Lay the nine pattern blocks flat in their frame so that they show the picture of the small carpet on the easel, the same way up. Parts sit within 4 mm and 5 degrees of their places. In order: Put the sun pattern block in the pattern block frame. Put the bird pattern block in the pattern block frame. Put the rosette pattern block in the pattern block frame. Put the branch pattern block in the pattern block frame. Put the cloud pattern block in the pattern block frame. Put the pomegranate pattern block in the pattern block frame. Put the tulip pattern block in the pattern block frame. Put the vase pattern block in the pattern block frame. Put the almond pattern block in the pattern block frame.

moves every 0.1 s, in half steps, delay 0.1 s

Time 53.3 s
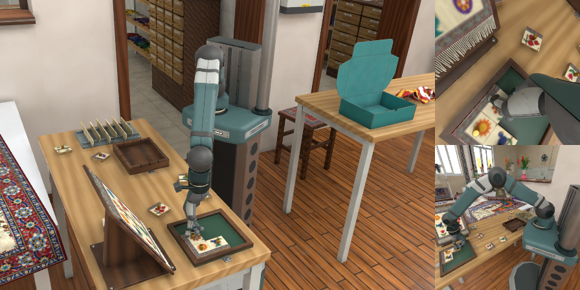C527 R494706507528580446463561570000t551549617i520542617m505541612e498596589

R443474558500492500500
R428482573500492500500
R420488579500492500500
R417490582500492500500
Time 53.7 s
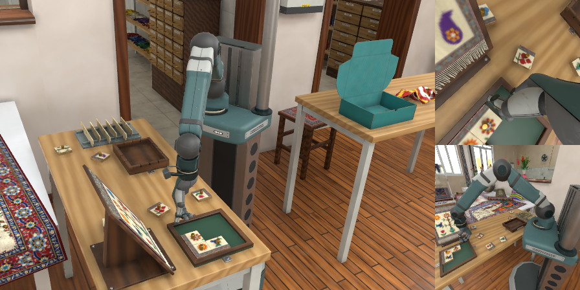C527 R484701518530579447459561568000t551549617i520542617m505541612e493587597

R415492585502492499500
R415494585502494499500
R415494585500496500500
R417494584500496500500
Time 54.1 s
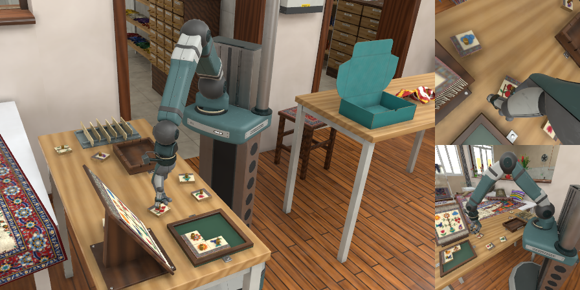C527 R466699535533580449456561566000t551549617i520542617m505541612e484579606

R417496584
R417498582502498499500
R417498582
R419498582
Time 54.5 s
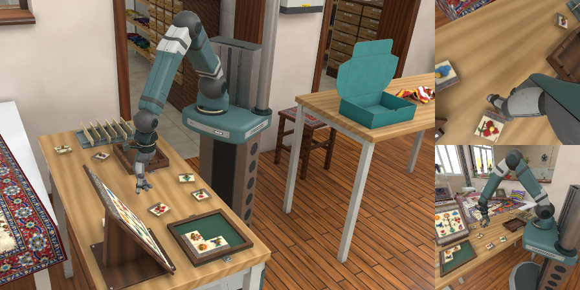C527 R448698553534580450454560565000t551549617i520542617m505541612e476575615

R419498582
R417500584
R417500584
R417500582
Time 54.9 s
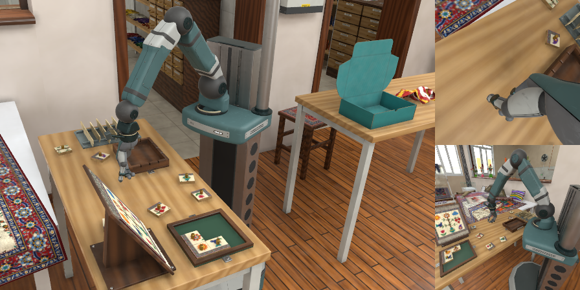C527 R430698570534580450454560565000t551549617i520542617m505541612e469573624

R419500582
R417500582
R417502582
R417502582
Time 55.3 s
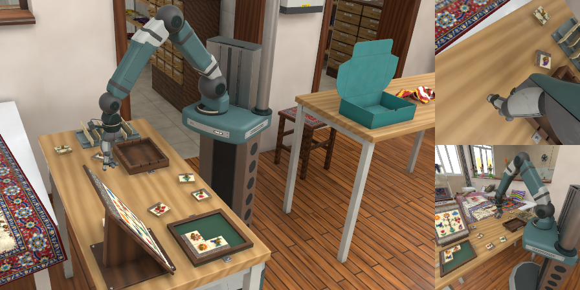C527 R413698587534580451454560565000t551549617i520542617m505541612e460574631

R417502582500498500500
R417504584500496500500
R417504582500496500500
R417504582500496500500
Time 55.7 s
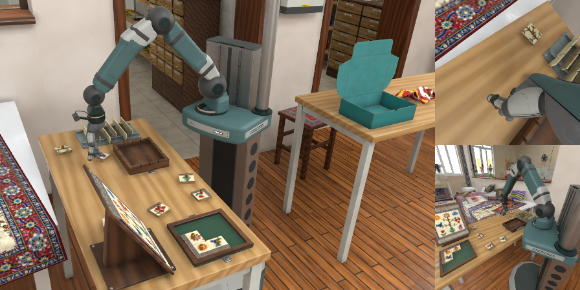C527 R395698604535580451453560565000t551549617i520542617m505541612e451577639

R415504583500494500500
R415506585501492502500
R417508582501492502500
R419508582501492502500
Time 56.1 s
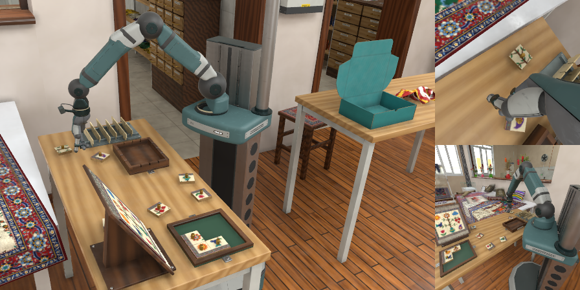C527 R377699622538580453451560563000t551549617i520542617m505541612e441584646

R421510577500490500500
R428512571500490500500
R441514558501492502500
R455512545501494502500
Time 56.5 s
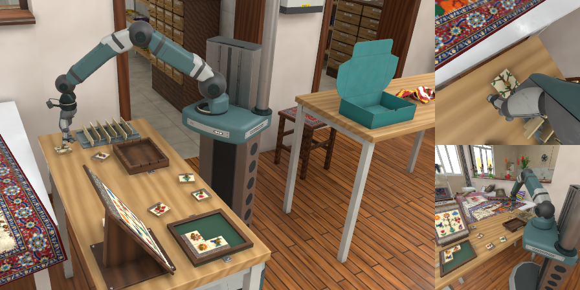C527 R360701638541580456447561559000t551549617i520542617m505541612e432594654

R472512530501496502500
R484512515
R494508506500498500500
hold
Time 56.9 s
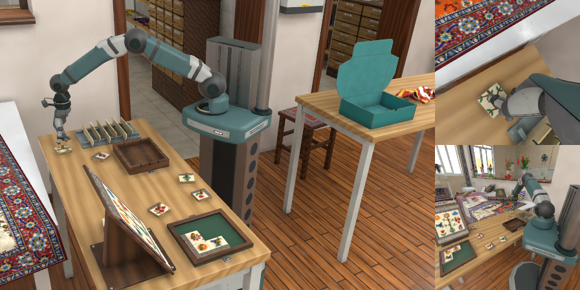C527 R353704645542580457444560557000t551549617i520542617m505541612e427601657

hold
R501510497
R501520497
R501524497
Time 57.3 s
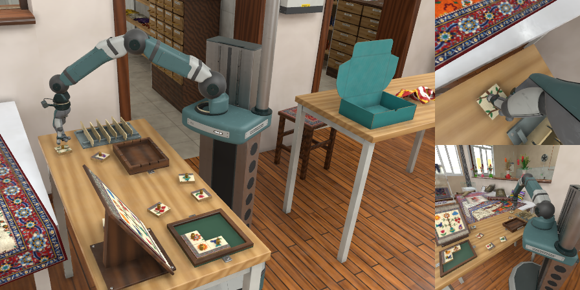C527 R353705645542580457444560557000t551549617i520542617m505541612e427602657

R500522500
R500516500
R500512500
R500506500
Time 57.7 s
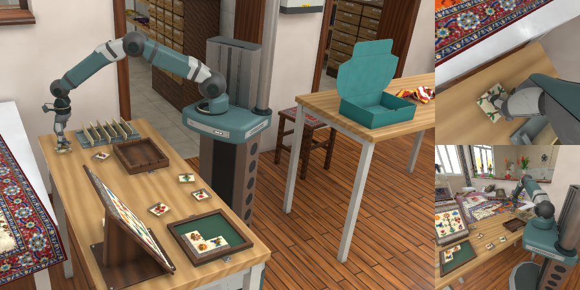C527 R353709645543580457444560557000t551549617i520542617m505541612e426604657

hold
hold
Rt496500501
hold
Rt496500501
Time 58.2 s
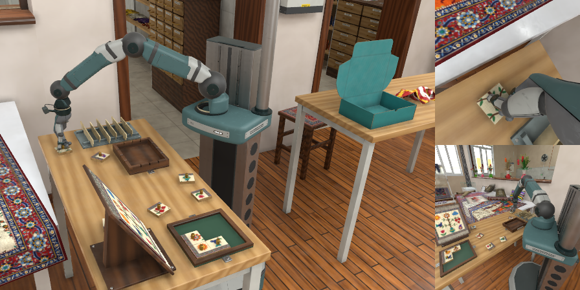C527 R353710645542580457444560557000t550549617i520542617m505541612e425604657

Rt496500501
Rt496500501
Rt495500501
hold
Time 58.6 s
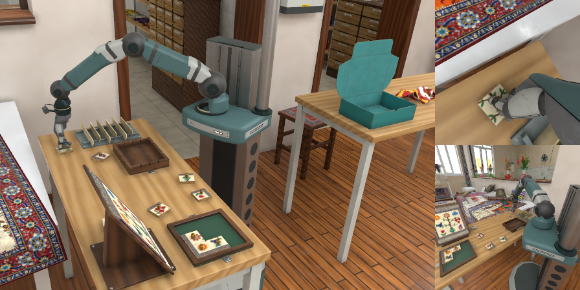C527 R353710645542580457444560557000t546549618i520542617m505541612e425604657

Rt495501501
Rt495501501
hold
hold
R500490500t497501500
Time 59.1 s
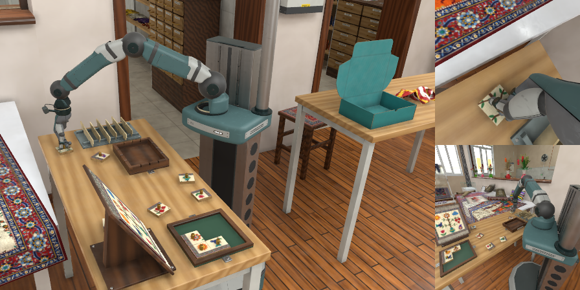C527 R353710645542580457444560557000t544548619i520542617m505541612e425604657

R503478497
R517462486500502500500
R533454471500506500500t497500501
R558456451500508500500
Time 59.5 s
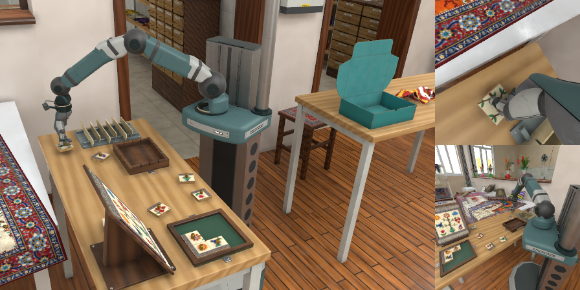C527 R356705643542580457445560558000t545549618i520543618m505541612e427601656

R576464434500510500500t498500501
R588472425500510500500
R591476421500510500500
R592482419500508500500
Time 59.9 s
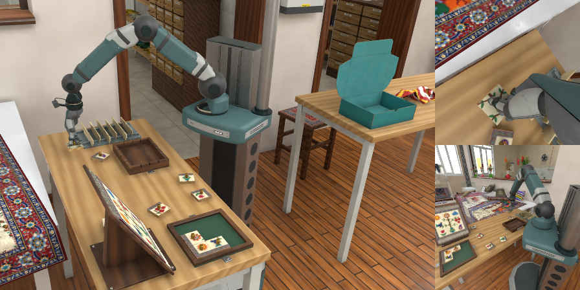C527 R372698629538580454449560561000t545548619i520543618m505541612e438587651

R592484419499508498500
R593488421501506497500
R591488421499504498500
R590490420500502500500
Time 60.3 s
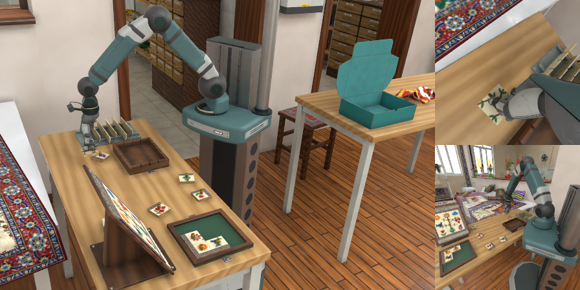C527 R391695613536580452452560564000t545548619i520543618m505541612e450577644

R590492420500502500500
R591494421
R591494421
R590494420
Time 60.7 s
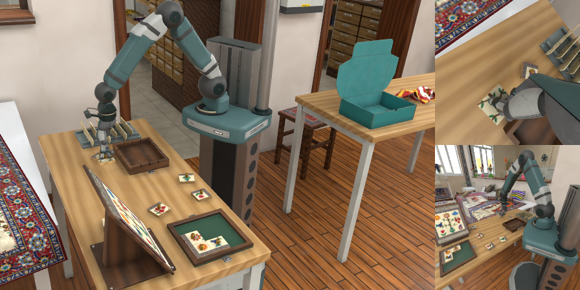C527 R411693596535580451453560564000t545548619i520543618m505541612e461571638

R590496420502498499500
R590498420500496500500
R590500420500496500500
R590498420500496500500
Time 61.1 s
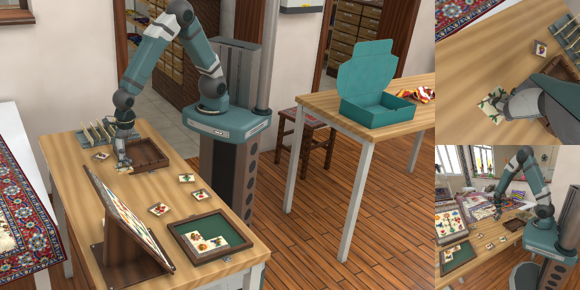C527 R430693580536580452452560564000t545548619i520543618m505541612e470569632

R590500420500496500500
R590500420500496500500
R590502420500496500500
R590502418500496500500
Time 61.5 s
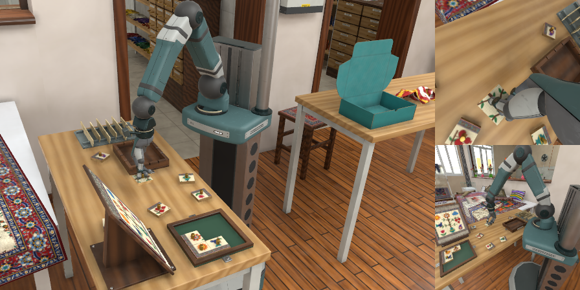C527 R450693564537580453450560563000t545548619i520543618m505541612e478569625

R590504418
R590506418500498500500
R591508417
R591508417500500500500
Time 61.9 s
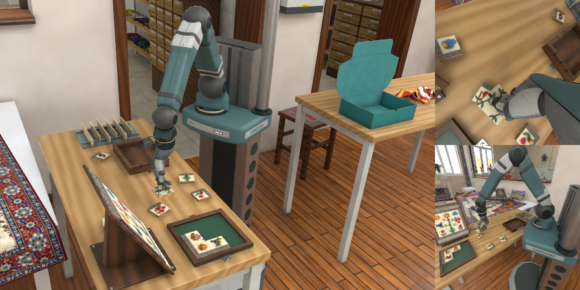C527 R469694548538580454450560562000t545548619i520543618m505541612e486571617

R592510419500502500500
R590512420500504500500
R590516420498504501500
R585520423498506501500
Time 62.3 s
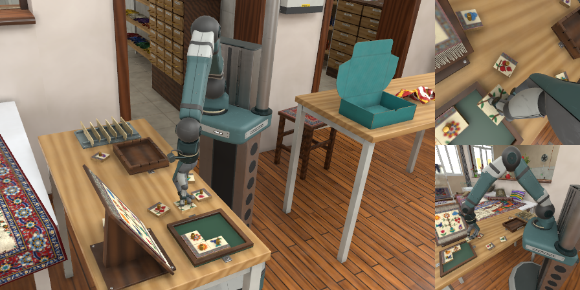C527 R489696531537580453451560563000t545548619i520543618m505541612e494577607

R575522433500506500500
R561522446500504500500
R546524459498504501500
R528522475
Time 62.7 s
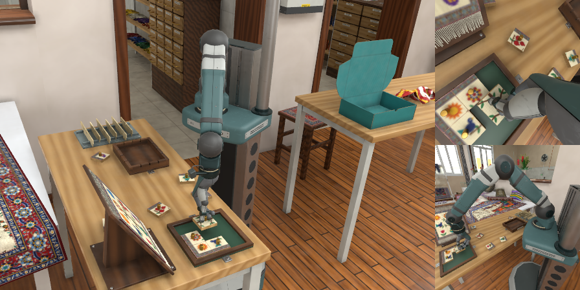C527 R504701518535580452453560565000t545548619i520543618m505541612e501586597

R513518488
R503510497
hold
hold
